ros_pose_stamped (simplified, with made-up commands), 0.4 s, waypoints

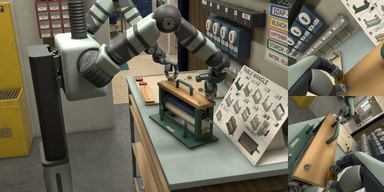R 530 -199 1062, 4 1 -100, 26 97 2, 19, tips 11 23 104, 20 55 105, 5 55 105, -8 34 51. L 491 99 1061, 8 -1 -100, -96 -26 -7, 18, tips 13 -23 104, 20 -54 105, 6 -54 105, -8 -34 51. Base. Camera -152 -1341 1605, 30 88 -38, 94 -34 -3
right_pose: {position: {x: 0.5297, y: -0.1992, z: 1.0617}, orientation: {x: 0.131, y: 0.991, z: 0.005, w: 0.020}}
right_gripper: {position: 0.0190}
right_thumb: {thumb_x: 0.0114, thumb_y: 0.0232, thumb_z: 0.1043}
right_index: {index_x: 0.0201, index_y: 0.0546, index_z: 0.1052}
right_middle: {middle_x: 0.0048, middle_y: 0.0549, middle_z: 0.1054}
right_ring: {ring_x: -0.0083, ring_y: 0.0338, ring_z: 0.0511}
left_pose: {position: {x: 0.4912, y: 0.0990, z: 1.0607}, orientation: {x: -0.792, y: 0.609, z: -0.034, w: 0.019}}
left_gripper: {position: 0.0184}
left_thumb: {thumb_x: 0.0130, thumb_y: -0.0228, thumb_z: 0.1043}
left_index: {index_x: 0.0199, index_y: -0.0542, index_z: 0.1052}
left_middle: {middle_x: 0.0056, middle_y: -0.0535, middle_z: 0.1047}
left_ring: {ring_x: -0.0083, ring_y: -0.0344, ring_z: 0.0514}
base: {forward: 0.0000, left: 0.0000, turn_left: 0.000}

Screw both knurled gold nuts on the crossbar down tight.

right_pose: {position: {x: 0.5301, y: -0.1995, z: 1.0620}, orientation: {x: 0.270, y: 0.963, z: 0.003, w: 0.019}}
right_gripper: {position: 0.0033}
right_thumb: {thumb_x: 0.0154, thumb_y: 0.0442, thumb_z: 0.0973}
right_index: {index_x: 0.0181, index_y: 0.0446, index_z: 0.1022}
right_middle: {middle_x: 0.0043, middle_y: 0.0441, middle_z: 0.1014}
right_ring: {ring_x: -0.0083, ring_y: 0.0349, ring_z: 0.0479}
left_pose: {position: {x: 0.4923, y: 0.1001, z: 1.0613}, orientation: {x: -0.700, y: 0.713, z: -0.034, w: 0.017}}
left_gripper: {position: 0.0038}
left_thumb: {thumb_x: 0.0146, thumb_y: -0.0441, thumb_z: 0.0967}
left_index: {index_x: 0.0189, index_y: -0.0433, index_z: 0.1018}
left_middle: {middle_x: 0.0043, middle_y: -0.0452, middle_z: 0.1007}
left_ring: {ring_x: -0.0083, ring_y: -0.0344, ring_z: 0.0494}
base: {forward: 0.0000, left: 0.0001, turn_left: 0.000}
